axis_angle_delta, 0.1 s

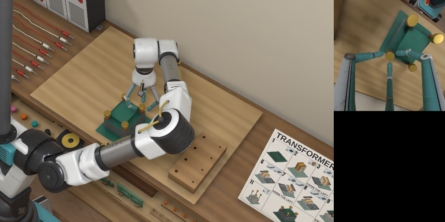R 530 -182 919, 0 0 -100, -2 100 0, 37, tips 0 -26 198, 24 14 199, -18 12 197. Base. Camera -334 -823 2343, 51 31 -80, 60 -80 6

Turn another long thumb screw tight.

position: 0.0 0.0 0.1; rotation: 0.04 0.04 1.00 1.5; gripper: 4.3; thumb: 0.0 -0.2 0.1; index: 0.1 0.1 0.1; middle: -0.6 0.2 0.2
base: 0.0 0.0 0.0
